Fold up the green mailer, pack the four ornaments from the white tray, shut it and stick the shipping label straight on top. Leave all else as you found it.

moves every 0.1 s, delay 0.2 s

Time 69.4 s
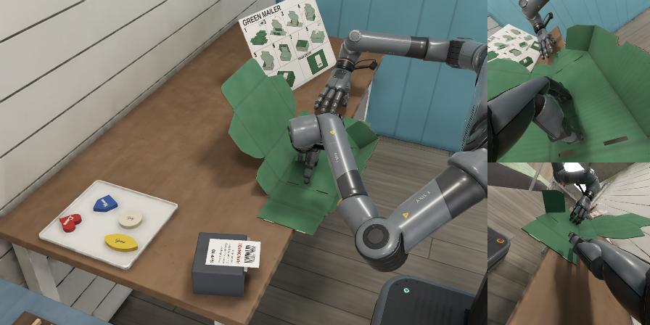C536 R577725630490598481452478415027t558603574i533640600m506652602r478644597e673670629 L547718538499600499475499403066t517494624i527412625m506410624r483409621e570686434

R459512491499499501500i500503496
R469504469e483503494
R491491469503501499500
R513479480505502498500
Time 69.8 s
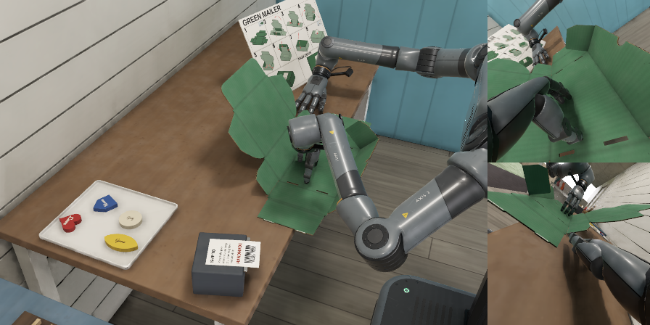C536 R559731630489597477453475415026t558603574i533638602m506652602r478644597e650676624 L547718538499600499475499403066t517494624i527412625m506410624r483409621e570686434

R525473485506502497500
R526472482507502496500
R520473475508503495500i500504495
R514475469508503495500i501504494
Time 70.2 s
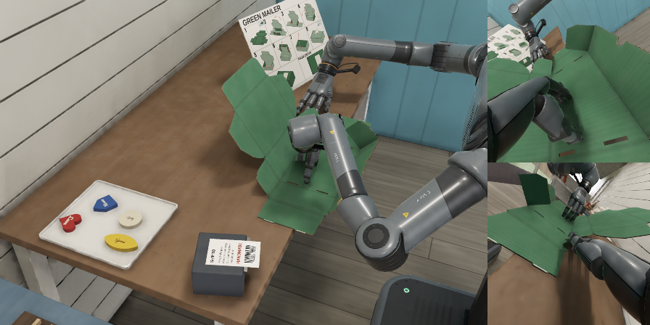C536 R565722620492599486450484415026t558603574i533640601m506652602r478644597e660673627 L547718538499600499475499403066t517494624i527413625m506410624r483409621e570686434

R510478465509504494500i501504493
R509482463510505492500i501504493
R506485464512506491500i500500499m500502498
R501487468513507490500
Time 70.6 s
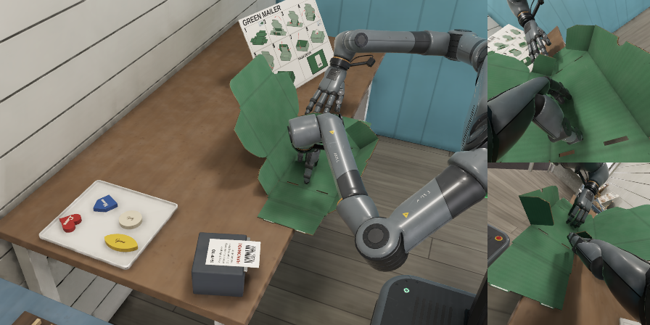C536 R572712607500600500444500417027t558603574i533641599m506651603r478644597e670664631 L547718538499600499475499403066t517494624i527413625m506410624r483409621e570686434

R495491472512507489500m500502498
R489494476511507490500i500503496
R485501479509507492500m500501499
R483509482506508494500m500499500
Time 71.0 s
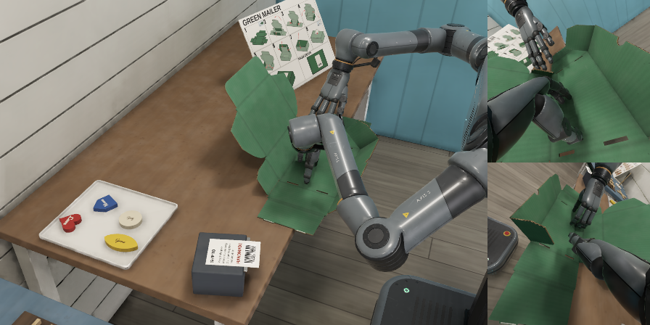C536 R573706594516597518438524426026t558603574i533639602m506653601r478644597e664660631 L547718538499600499475499403066t517494624i527413625m506410624r483409621e570686434

R487509489503506497500
R494504496
hold
hold
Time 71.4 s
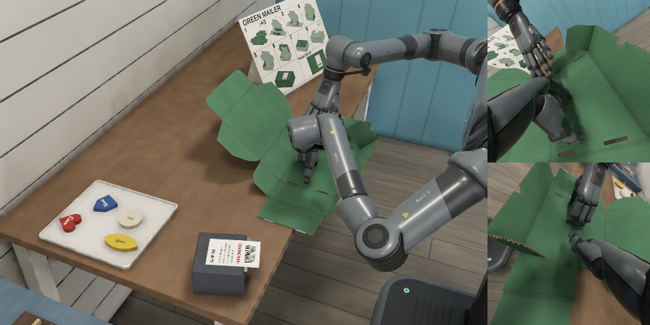C536 R568708588525594524433535434026t558603574i533640601m506652601r478644597e651663629 L547718538499600499475499403066t517494624i527412625m506410624r483409621e570686434

hold
R505489507498497501500
R511478515496493503500
R511480522492491507500
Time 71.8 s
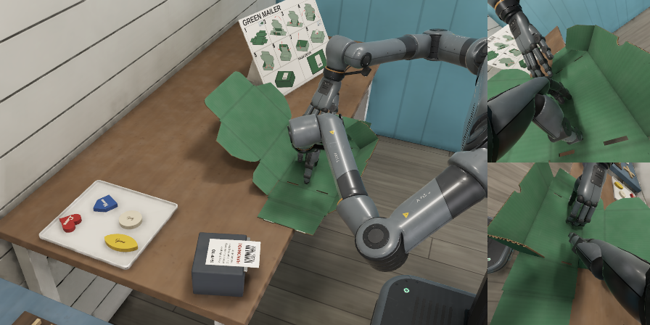C536 R568708588524594524433534434026t558603574i533640601m506652601r478644597e651663629 L547718538499600499475499403066t517494624i527412625m506410624r483409621e570686434

R508489526489492509500
R507496529487493509500
R509502529487494509500
R519509527487496510500e539493499
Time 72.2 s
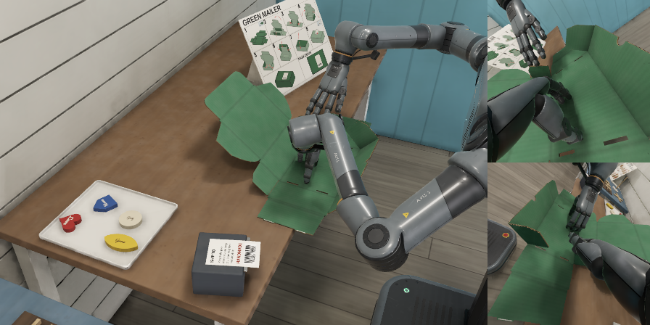C536 R572701597511598513439517423026t558603574i533640600m506652601r478644597e663659632 L547718538499600499475499403066t517494624i527412625m506410624r483409621e570686434

R529515526487497510500e546489497
R537520524488499509500
R541523521489501507500
R543524521489501507500i500499500
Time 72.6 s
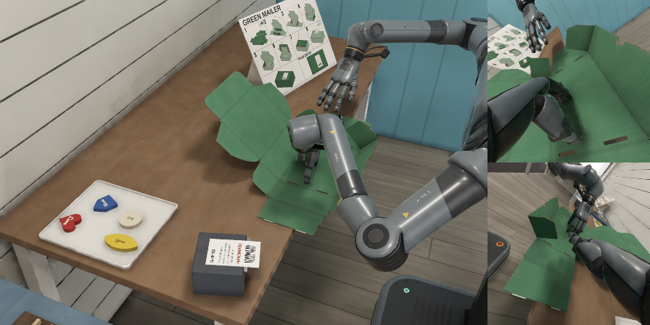C536 R582705608495600494443492418027t558603574i533640600m506652601r478644597e680656631 L547718538499600499475499403066t517494624i527412625m506410624r483409621e570686434

R543524520488501507500i500503496
R541527518488501508500
R537531515488501510500
R530533511488501512500
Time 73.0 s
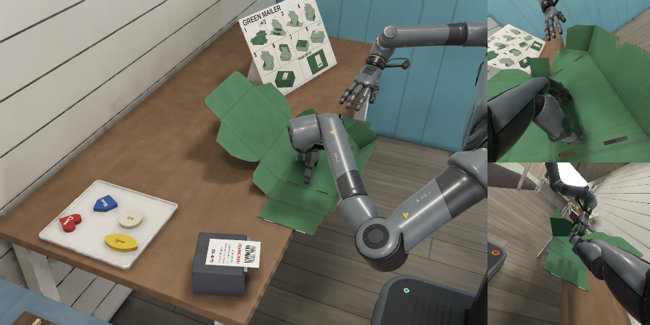C536 R601714616482596477444471422026t558603574i533638602m506652601r478644597e699654626 L547718538499600499475499403066t517494624i527412625m506410624r483409621e570686434

R524534507488501512500e513536481
R521535505489501512500e507535482
R519536504489502513500i500499500e502535482
R516540502490502512500i500503496
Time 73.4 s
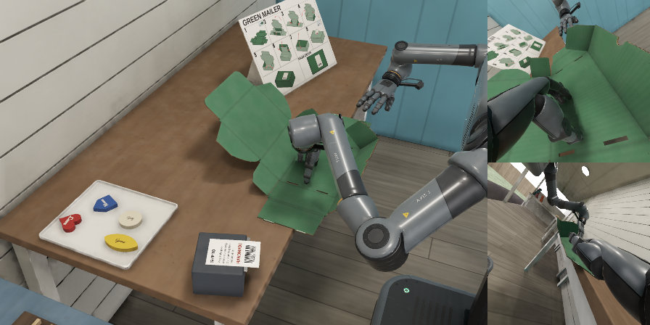C536 R613728620464585461451448431027t558603574i533640600m506652601r478644597e709669618 L547718538499600499475499403066t517494624i527412625m506410624r483409621e570686434

R510544501492501509500
R501541498495500505500
R494533497
R495519498
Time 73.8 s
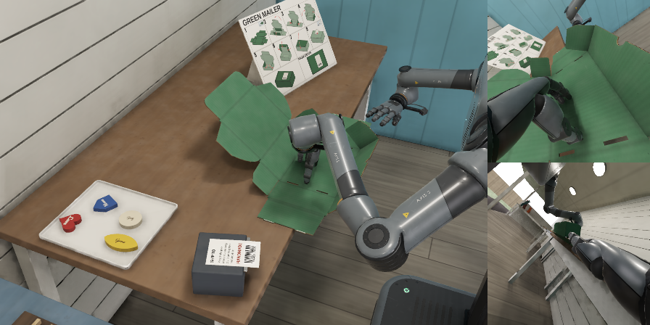C536 R619745621450572451459431440026t558603574i533640600m506652601r478644597e707684610 L547718538499600499475499403066t517494624i527412625m506410624r483409621e570686434

Ri500499500
R499501500i500503496
hold
R497500499
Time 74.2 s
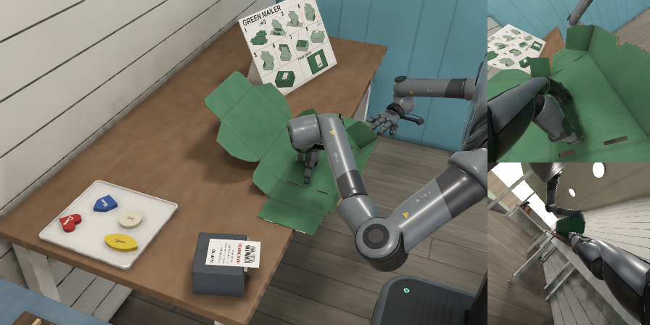C536 R617751620450571451460431440026t558603574i533639602m506652601r478644597e702690609 L547718538499600499475499403066t517494624i527412625m506410624r483409621e570686434

R491500490e502499500
R483499479i500499500e503500498
R478497474i500503496e503501497
R478492475500500499500i500499500
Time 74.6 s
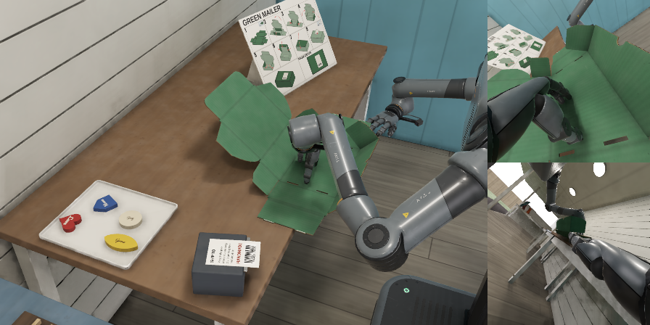C536 R615751617450572451460431440027t558603574i533640600m506652601r478644597e702690609 L547718538499600499475499403066t517494624i527412625m506410624r483409621e570686434

R485478488502501497500i501504494
R493464502503501494500
R494457508503501492500
R491457507503502491500m500501500e508468516
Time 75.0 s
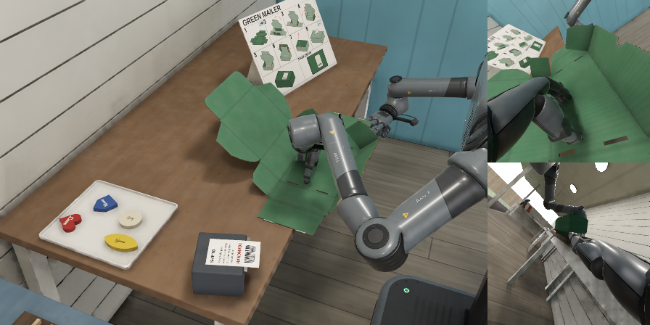C536 R608744609452574453457434439026t558603574i533638602m506652601r478644597e705689609 L547718538499600499475499403066t517494624i527412625m506410624r483409621e570686434

R486458503503503491500e505467516
R481459498502504492500e501469515
R478461492503502493500i500499500
R476465486504498495500i500503496
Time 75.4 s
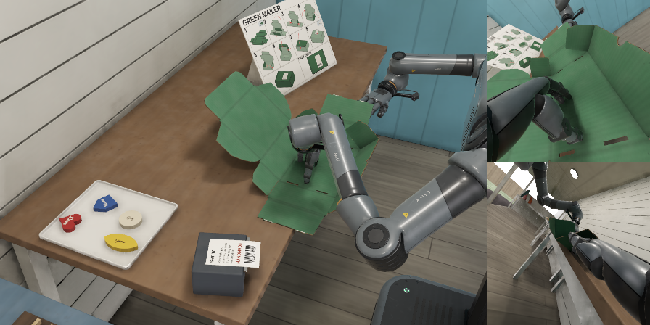C536 R604726611461582459446443438026t558603574i533640600m506651603r478644597e708675615 L547718538499600499475499403066t517494624i527412625m506410624r483409621e570686434

R472470482504492496500m500502498
R469475481504488497500m500502497
R469482481504487498500m500502497
R474488483503488498500m500502497
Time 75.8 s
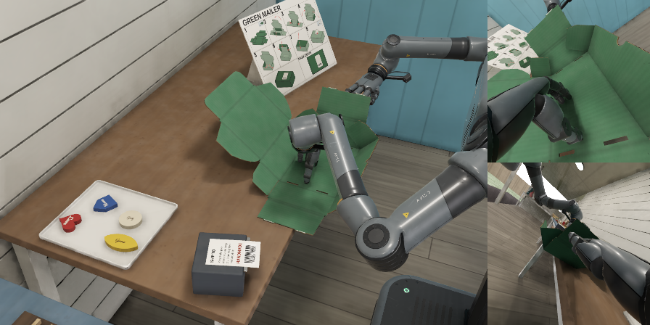C536 R593712605471588462446452431027t558603574i533640600m506653602r478644597e703665622 L547718538499600499475499403066t517494624i527412625m506410624r483409621e570686434

R484494490502493499500i500499500e479500507
Ri500503496m500501499
hold
hold
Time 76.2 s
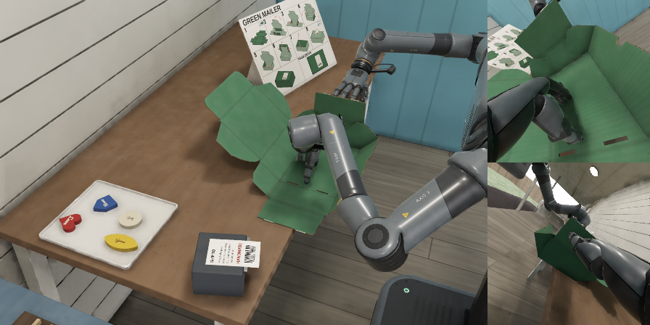C536 R585707599478590462456456422027t558603574i533639602m506654600r478644597e689665628 L547718538499600499475499403066t517494624i527412625m506410624r483409621e570686434

hold
R499486500i500499500m500500501
R498472499500500499500
R495466491504502496500m500499501
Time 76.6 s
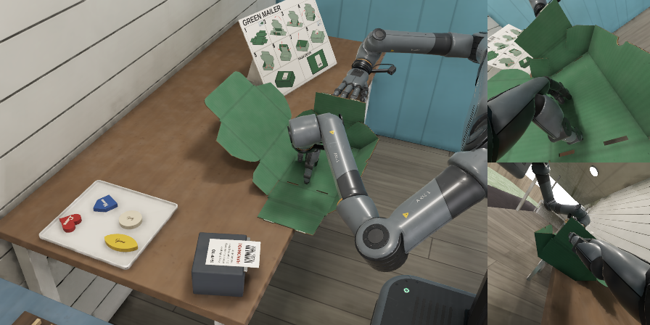C536 R585706599478590462455456422027t558603574i533640600m506654600r478644597e689665628 L547718538499600499475499403066t517494624i527412625m506410624r483409621e570686434

R491466483508504494500i501505494m500499501
R489469478511505493500m500501498
R488475476512506492500i501506493m500500499
R487478475512507491500
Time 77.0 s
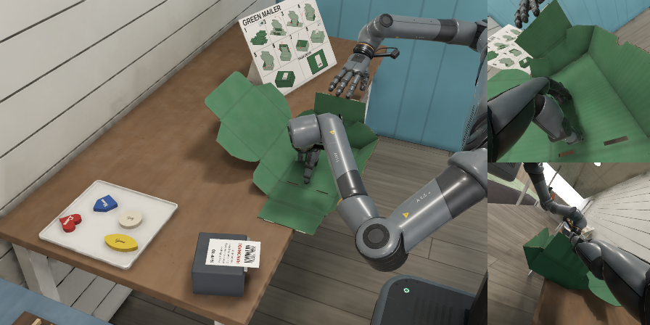C536 R583692595482594470450465421026t558603574i533638602m506653602r478644597e688656630 L547718538499600499475499403066t517494624i527412625m506410624r483409621e570686434

R487478475512507492500i500499500m500500501
R488481478511505493500i500499500
R490485482509504494500
R493491490505503497500i501505494m500500499
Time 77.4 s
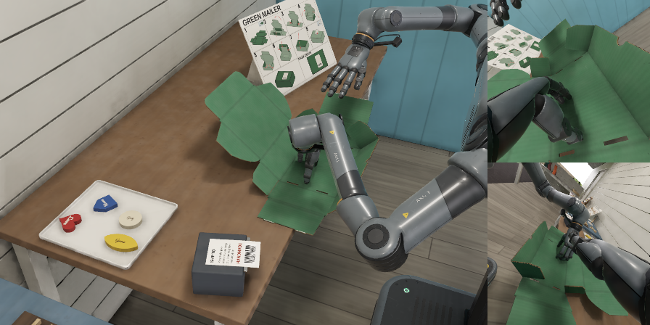C536 R578682585493599490439487422027t558603574i533639601m506654601r478644597e681646632 L547718538499600499475499403066t517494624i527412625m506410624r483409621e570686434

R497497497501501499500m500499500
hold
Rm500499500
R498501500m500499500
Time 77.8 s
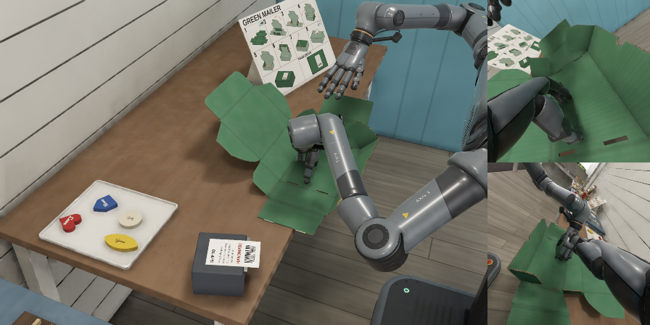C536 R577679581497600496436495423026t558603574i533640600m506651604r478644597e673645633 L547718538499600499475499403066t517494624i527412625m506410624r483409621e570686434

Ri500499500m500503496
Rt503498502i500498502
Rt519481512i499491509m500500499r500498503
Rt521453530i498481515m500484511r501489511
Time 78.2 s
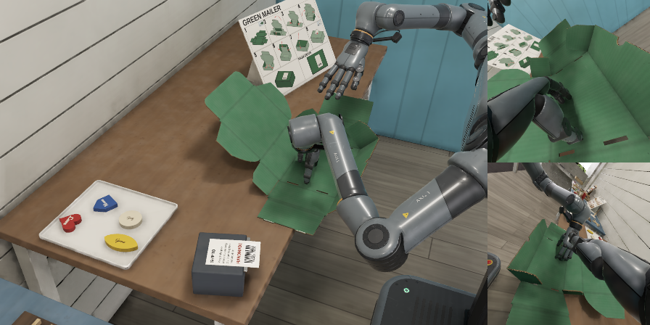C536 R576679581497600496436495423024t558603574i533639602m506648607r478644597e673645633 L547718538499600499475499403066t517494624i527412625m506410624r483409621e570686434

Rt500425543i497474517m500467516r502480517
Rt457409540i498478513m500464514r503471519
Rt441426521i498485507m500477506r503475513
Rt457457505m500488502r502482508
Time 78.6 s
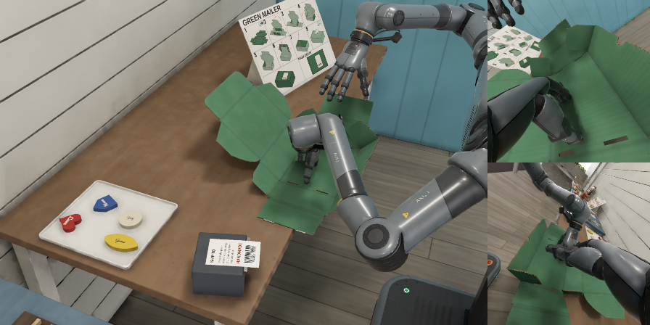C536 R576679581497600496436495423056t575548610i530616619m506625621r480630610e673645633 L547718538499600499475499403066t517494624i527412625m506410624r483409621e570686434

Rt481479496
Rt490491497
Rt493496499
hold
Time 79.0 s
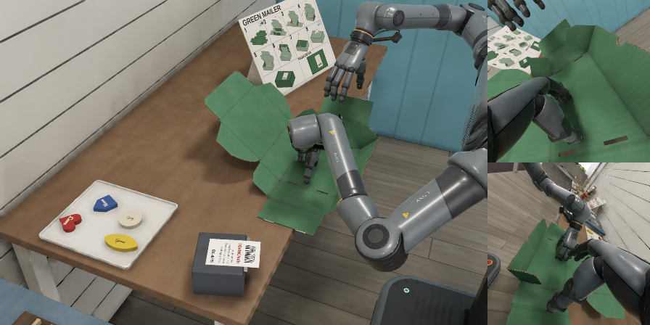C536 R576679581497600496436495423096t523490623i529606623m506607625r482608621e673645633 L547718538499600499475499403066t517494624i527412625m506410624r483409621e570686434

hold
hold
R498502495501507497500
R497503490502514493500
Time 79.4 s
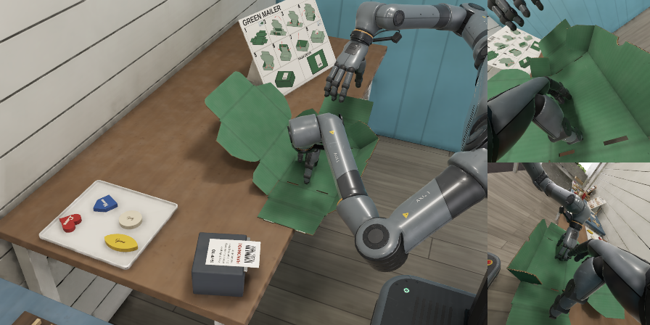C536 R576679581497600496436495423096t517487622i529606623m506607625r482607621e673645633 L547718538499600499475499403066t517494624i527412625m506410624r483409621e570686434

R497503488502516492500
R498503488502516492500
R498504488503516492500
R497504488502516492500
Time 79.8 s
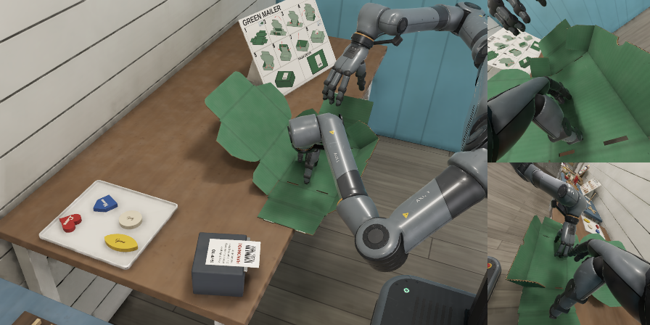C536 R576679577506600498423503437096t517487622i529606623m506607625r482607621e670645633 L547718538499600499475499403066t517494624i527412625m506410624r483409621e570686434

R497503488502516492500
R498503488502516492500
R498503488502516492500
R498504489502515492500
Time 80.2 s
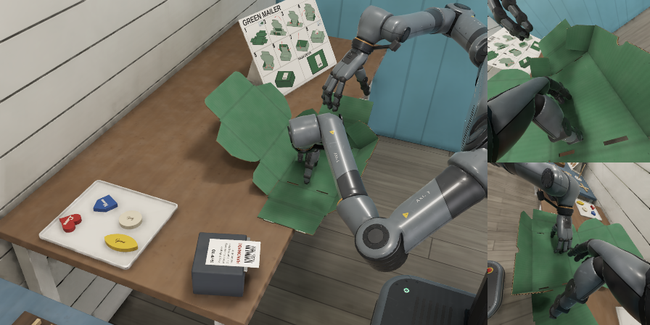C536 R576681572518598499411516458096t517487622i529606623m506607625r482607621e663645633 L547718538499600499475499403066t517494624i527412625m506410624r483409621e570686434

R497504489503515491500
R497503489503516491500
R498503488502516492500
R498504488502516493500
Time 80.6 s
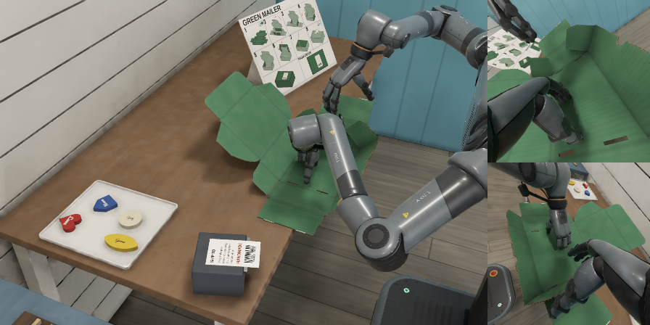C536 R576682566530595497406529481096t517487622i529606623m506607625r482607621e653647632 L547718538499600499475499403066t517494624i527412625m506410624r483409621e570686434

R498505489502516492500
R499506488503516492500
R500509486503516494500
R502514484503516496500
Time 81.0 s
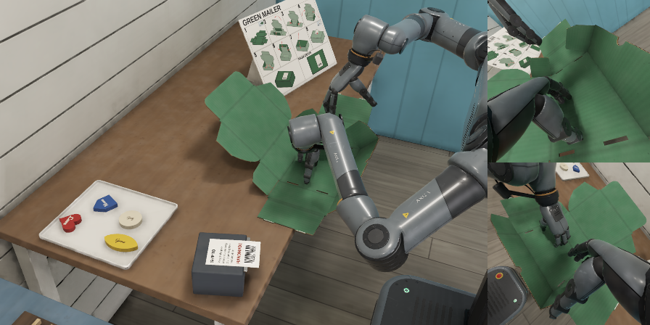C536 R576683561540591492409540506096t517487622i529606623m506607625r482607621e643647629 L547718538499600499475499403067t517494624i527412625m506410624r483409621e570686434

R508527483504512502500
R513536482504507508500
R512530486503503508500e504528498
R507520490502499506500e503554489
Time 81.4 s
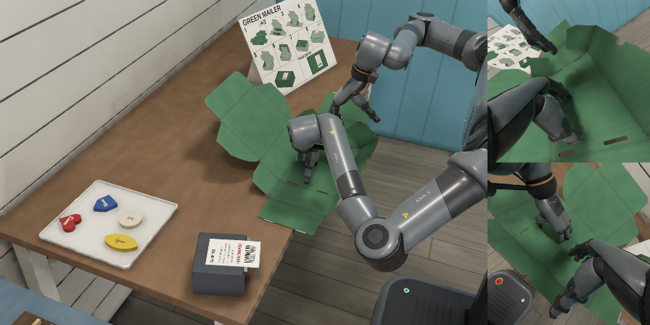C536 R579692554539592489412540526096t517487622i529606623m506607625r482607621e636650626 L547718538499600499475499403067t517494624i527412625m506410624r483409621e570686434

R504516494501499505500e508588472
R504515496501501504500e514592461
R505515497501501504500e518571460
R505516497502500504500e519548468
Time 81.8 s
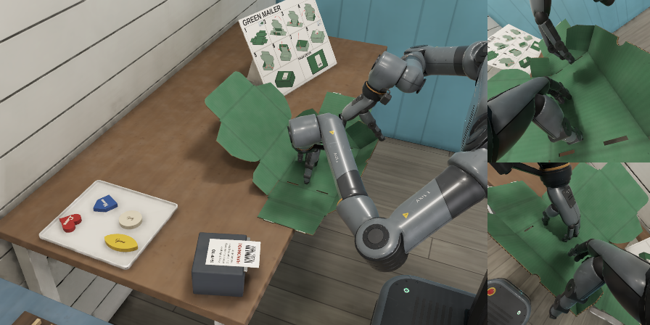C536 R582701549529595490409531528096t517487622i529606623m506607625r482607621e638673621 L547718538499600499475499403067t517494624i527412625m506410624r483409621e570686434

R504522498502500503500e518527483
R501527499e516511497
R493521503500500499500e507502501
R484510507499500496500e496498500
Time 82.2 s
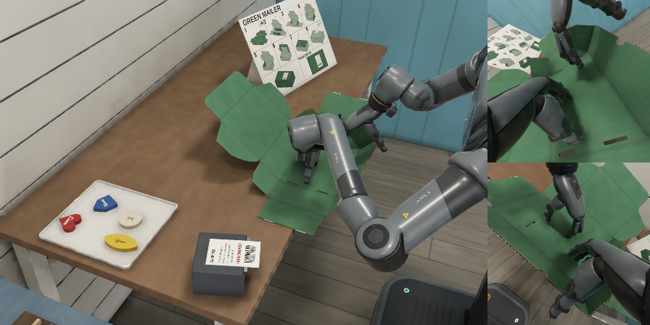C536 R585709548524597492408525529096t517487622i529606623m506607625r482607621e646696608 L547718538499600499475499403067t517494624i527412625m506410624r483409621e570686434

R480501509498500492500e485491501
R479496510496500488500e478484505
R479496510496500488500e477481507
R481499509496500489500t500503501e481481507
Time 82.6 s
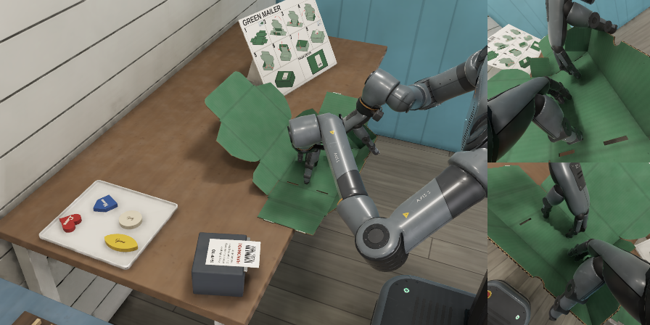C536 R579712551532594490410534529096t517485621i529606623m506607625r482607621e645695608 L547718538499600499475499403067t517494624i527412625m506410624r483409621e570686434

R488504506497500491500t500504501e488486506
R495509503498500493500e495492504
R499508501t500505502e499497503
R500507500499500498500
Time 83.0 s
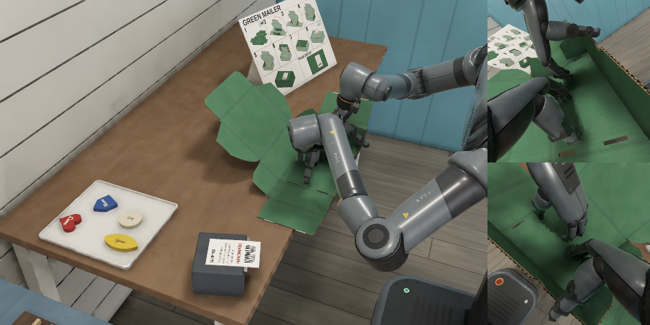C536 R573712553546587485417549526096t517484621i529606623m506606625r482607621e637688610 L547718538499600499475499403067t517494624i527412625m506410624r483409621e570686434

Rt500506502m500502500
Rm500503500
Rt501508503 L500509498
R501506500t501508503m500504501 L499496494
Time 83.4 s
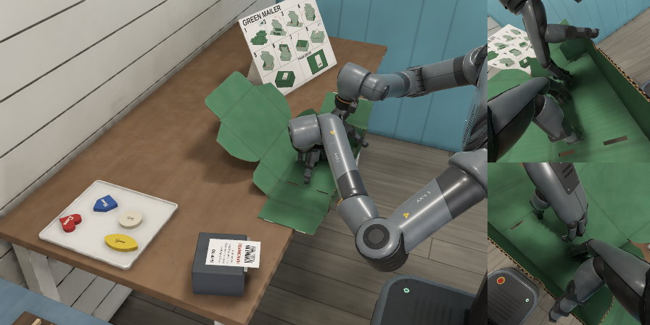C536 R573712554547587485417550526096t517484621i529606623m506605624r482607621e636686611 L547718538499600499475499403067t516494624i527412625m506410624r483409621e570686434

L499481489499500499500
Rt501509503m500505501 L494470478501498500500t500502499i500499500
Rm500506500 L489470465502497500500
Rm500507499 L485477455503495499500
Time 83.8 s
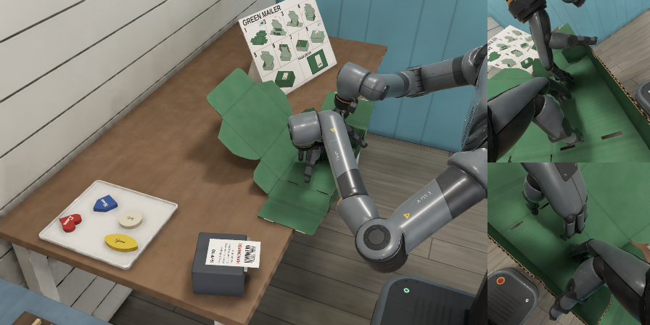C536 R573712554547587485417549526096t517486621i529606623m506604625r482607621e636686611 L547712534500600499475499403070t517496624i528410625m506409624r483409621e569685432

L483483452503494498500
Rm500507499 L482485452503494499500
L483485452504495499500
Rm500508499 L491489450505495498500
